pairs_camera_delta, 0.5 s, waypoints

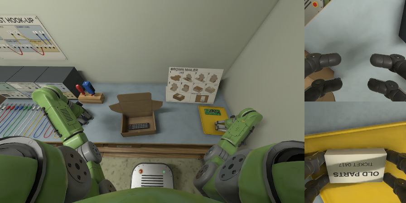R 536 200 786, 3 47 88, -98 -16 12, 78, tips 18 -46 147, 18 48 146, -18 48 146, -18 -46 147. L -410 102 662, 13 49 86, -77 -49 40, 34, tips 18 25 131, 18 -25 131, -18 -25 130, -18 25 130. Base. Camera 777, 0 -58 -81

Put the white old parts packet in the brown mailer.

R: position x=-2 y=-31 z=-42 rotation rx=+0.1 ry=+0.1 rz=-0.1 grip=-20 thumb thumb_x=+0 thumb_y=+23 thumb_z=-3 index index_x=+0 index_y=-35 index_z=-6 middle middle_x=+0 middle_y=-35 middle_z=-6 ring ring_x=+0 ring_y=+35 ring_z=-7 | L: position x=+0 y=+0 z=+0 grip=+1 thumb thumb_x=+0 thumb_y=+0 thumb_z=+0 index index_x=+0 index_y=+0 index_z=+0 middle middle_x=+0 middle_y=-1 middle_z=+0 ring ring_x=+0 ring_y=+0 ring_z=+0 | base forward=+0 left=+0 turn_left=+0.0
